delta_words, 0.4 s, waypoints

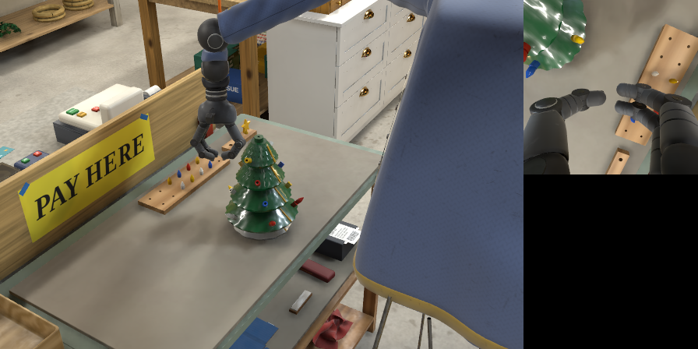R -154 949 1566, -2 98 -20, -97 4 26, 14, tips 0 -19 159, 15 18 160, -15 18 160. Base. Camera 1070, -2 54 84, 100 3 0

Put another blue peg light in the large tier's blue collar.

R left 127 down 47 away 64 tipaway 23 ccw 4 tipleft 4 close 1t500500499i500500499m500500500 B500500500
